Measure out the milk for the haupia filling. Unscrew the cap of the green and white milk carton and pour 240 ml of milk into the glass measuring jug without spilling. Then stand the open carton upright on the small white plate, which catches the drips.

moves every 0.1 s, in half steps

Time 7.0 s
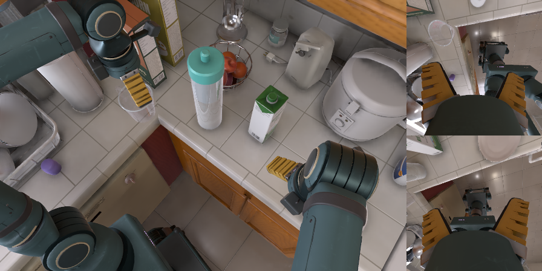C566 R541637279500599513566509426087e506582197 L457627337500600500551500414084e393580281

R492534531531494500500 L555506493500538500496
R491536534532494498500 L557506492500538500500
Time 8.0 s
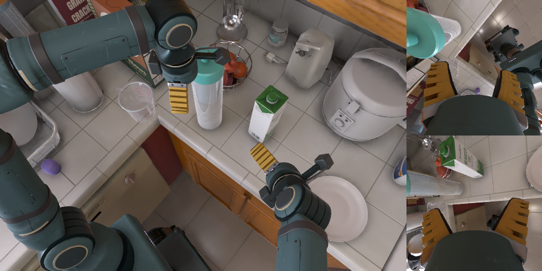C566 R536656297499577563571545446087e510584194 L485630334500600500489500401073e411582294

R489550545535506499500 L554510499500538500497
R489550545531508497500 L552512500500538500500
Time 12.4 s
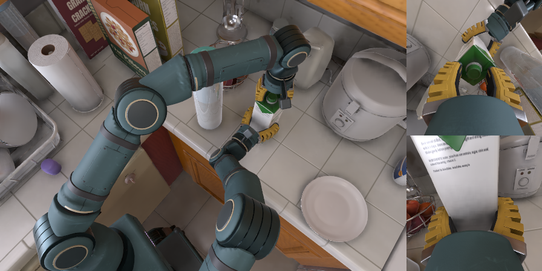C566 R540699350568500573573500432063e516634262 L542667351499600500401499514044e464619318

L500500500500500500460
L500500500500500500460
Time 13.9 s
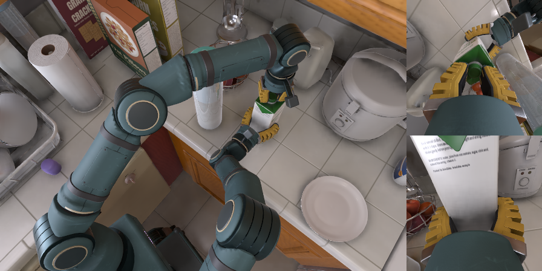C566 R540699350568500573573500432064e516633262 L542667351500600499401500486021e465618317

L502500499500392500500
L500500500500388500500
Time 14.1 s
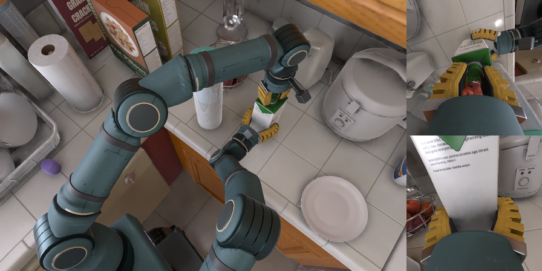C566 R540699350568500573573500432064e516634262 L542666351500600499413500450021e465617316

L500500500501386502500
L501498497501384502500
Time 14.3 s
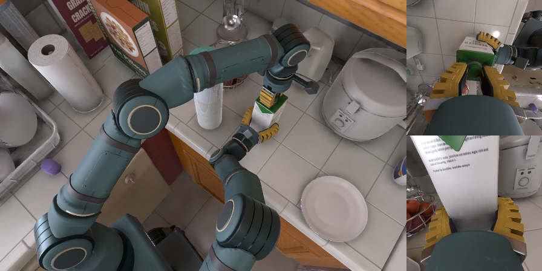C566 R540699350568500573573500432064e516633262 L542666351500600500440500420021e466616314

L502498499500384500500
L500498500500384500500
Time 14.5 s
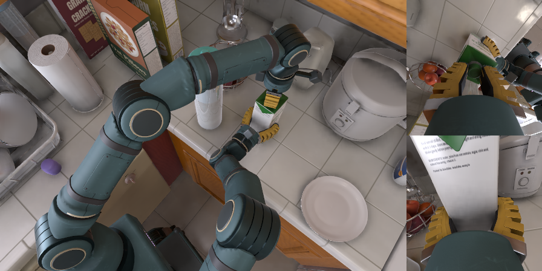C566 R540699350568500573573500432064e516633262 L542666351500600500477500403021e466615313

L500498500500386500500
L500496500498384501500
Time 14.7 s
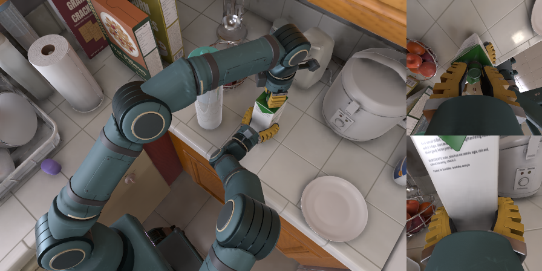C566 R540699350568500573573500432064e516633262 L542666351501600500518500402021e467615311

L500496500498386501500
L500496500500384500500
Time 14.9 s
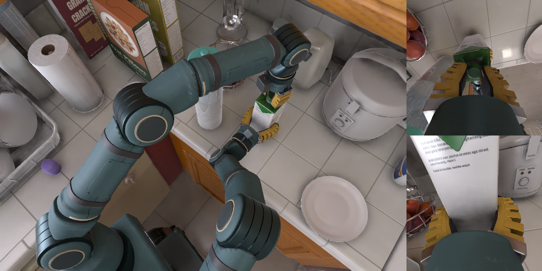C566 R540699350568500573573500432064e516633262 L542666351500600500555499416021e468614310

L499496498500384500500
L500494500500384500500e506498491
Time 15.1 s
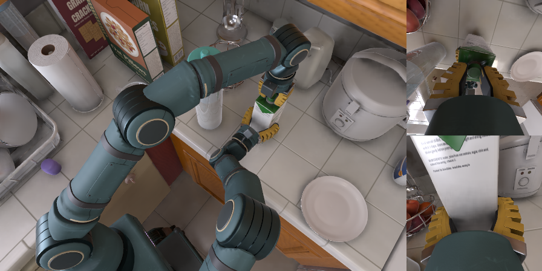C566 R540699350568500573573500432064e516633262 L542666351501600500578500438021e469613308

L500494500498386501500
L500494500498386501500
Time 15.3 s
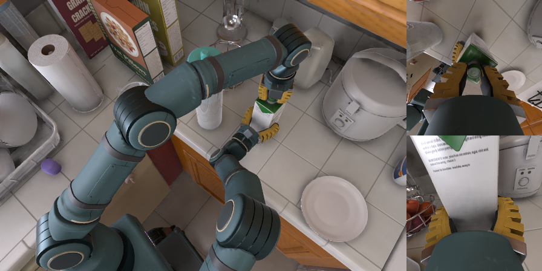C566 R540699350568500573573500432064e516633262 L542666351500600500599500484021e469614308

L499494498500386500500
L499494498500382500500
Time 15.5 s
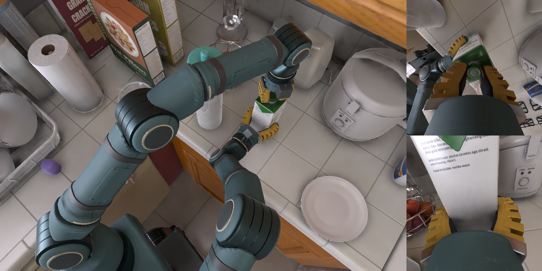C566 R540699350568500573573500432064e516633262 L542666351500600500599500514021e470613306

L500492500500384500500
L500492500500384500500
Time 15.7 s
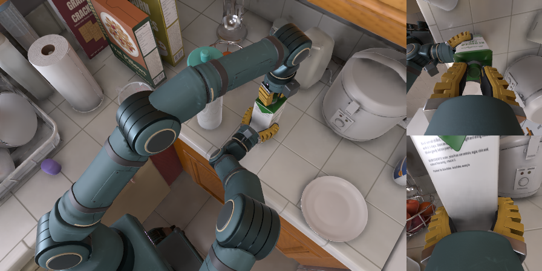C566 R540699350568500573573500432063e516633262 L542666351500600500580500561020e472613305

L500492500500384500500
L499494498502388499500
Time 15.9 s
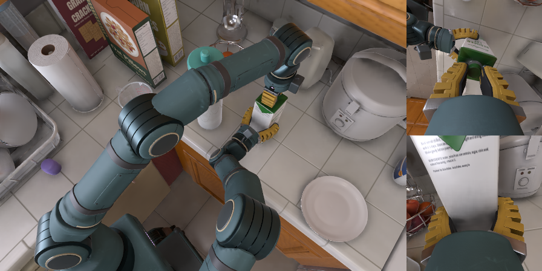C566 R540699350568500573573500432063e516633262 L542666351499600500548501588020e473613303

L500494500502392499500
L500494500500402500500
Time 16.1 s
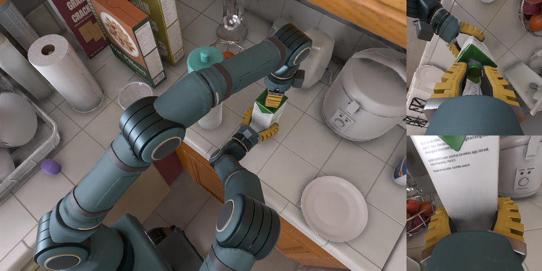C566 R540699350568500573573500432063e516633262 L542666351500600500512500599020e474613301

L500494500500418500500
L500500500500440500500
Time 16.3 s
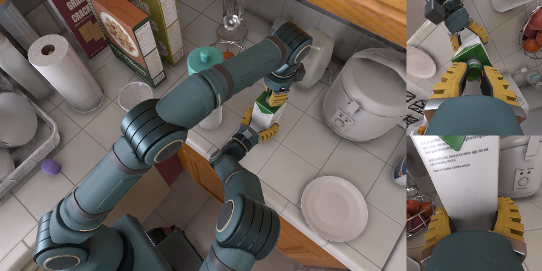C566 R540699350568500573573500432063e516633262 L542664351500600500481500598020e474613300

L500502500500464500500
hold
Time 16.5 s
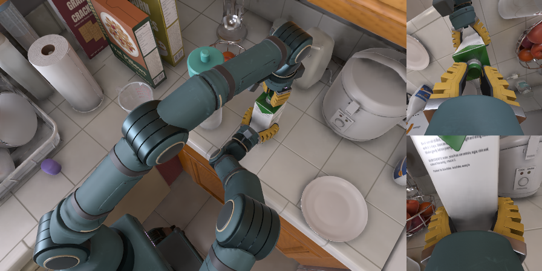C566 R540699350568500573573500432063e516633262 L542665351500600500467500594020e475613300

hold
hold
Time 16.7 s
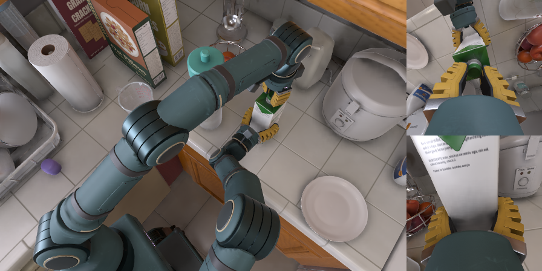C566 R540699350568500573573500432063e516633262 L542665351500600500466500594020e475613300

hold
L499482498
L494462494500502500500
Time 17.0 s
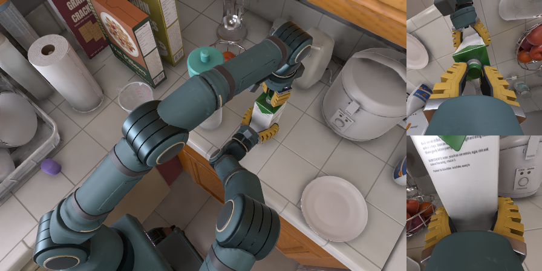C566 R540699350568500573573500432063e516633262 L542664351500600500466500594021e475613300

L470454479500508500500
L443466458500516500500
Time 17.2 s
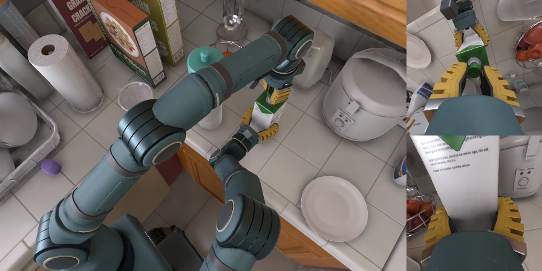C566 R540699350568500573573500432063e516633262 L541660351500600500467500594021e472609298

L423478442500522500500
L412490433500526500500
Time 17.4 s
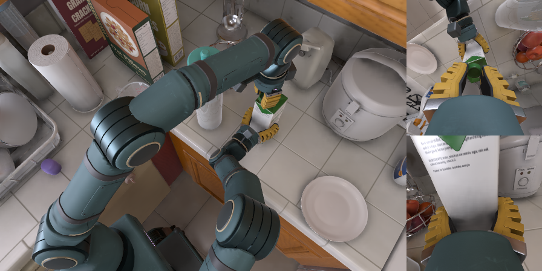C566 R540699350568500573573500432063e516634262 L534657346500600500473500596021e464599294

L407496431500526500500
L407496431498526501500
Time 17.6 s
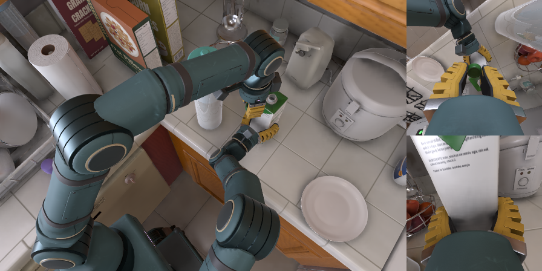C566 R540699350568500573573500432063e516634262 L525656338501600501483500598021e454590290

L405498437499526503500
L399500441499528503500
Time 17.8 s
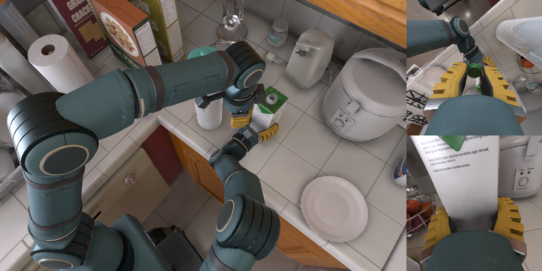C566 R540699350568500573573500432063e516634262 L513656330501600501494500600021e443585287

L394504453498530501500
L392508464498530501500
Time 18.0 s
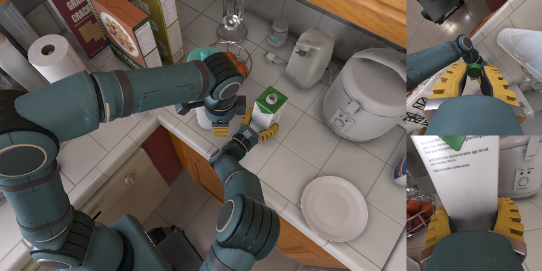C566 R540699350568500573573500432063e516634262 L502656325501600500505500600021e431581286

L387514479499530503500
L385518490501530502500
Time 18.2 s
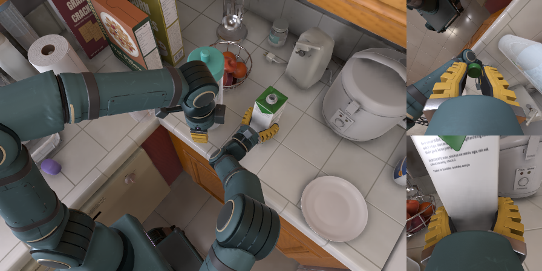C566 R540699350568500573573500432063e516634262 L490657322500600500516500599021e419580286

L387520505500528500500
L386524515498528501500
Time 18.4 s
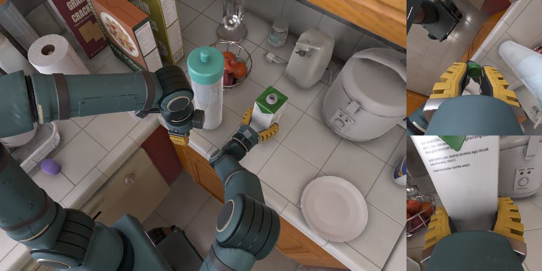C566 R540699350568500573573500432063e516634262 L479660322501600500526499597021e407580287

L391528527499528503500
L394530534501528502500
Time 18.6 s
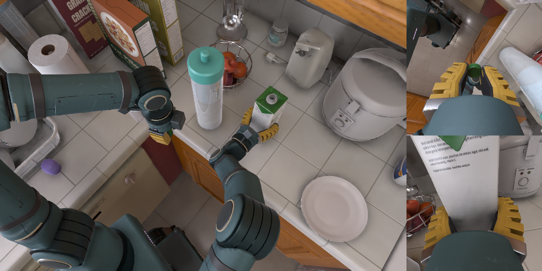C566 R540699350568500573573500432063e516633262 L468662324500600500535500594021e398581288

L394530539501526502500
L394530539500524500500
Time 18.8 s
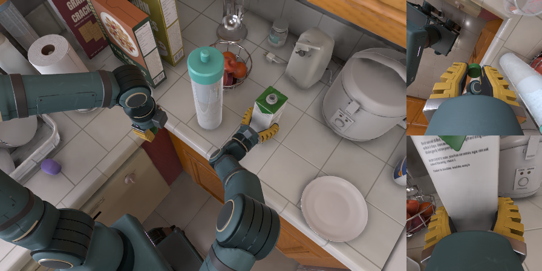C566 R540699350568500573573500432063e516633262 L457666328500600500544500590021e390583288

L396530538500526500500
L397530539501526502500
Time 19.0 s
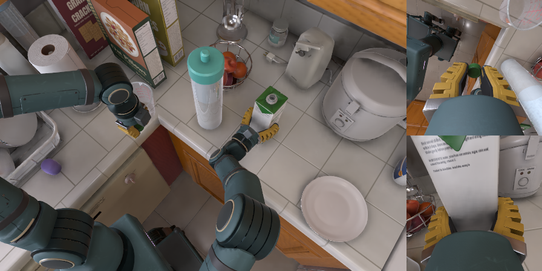C566 R540699350568500573573500432063e516633262 L448668331501600500550500587021e383585287

L394530539501526502500
L394530539501526502500
